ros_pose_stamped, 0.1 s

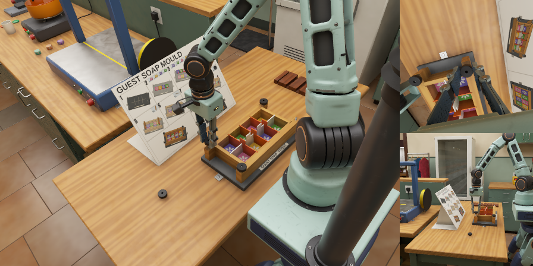R 377 18 111, 0 0 -100, 100 0 0, 28. Base. Camera -111 434 774, 56 -44 -70, -69 -72 -10
pose: {position: {x: 0.3769, y: 0.0181, z: 0.1108}, orientation: {x: 0.707, y: 0.707, z: 0.001, w: 0.000}}
gripper: {position: 0.0279}
base: {forward: 0.0000, left: 0.0000, turn_left: 0.000}

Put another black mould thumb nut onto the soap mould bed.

pose: {position: {x: 0.3769, y: 0.0182, z: 0.1048}, orientation: {x: 0.707, y: 0.707, z: 0.003, w: -0.005}}
gripper: {position: 0.0234}
base: {forward: -0.0001, left: -0.0001, turn_left: 0.000}
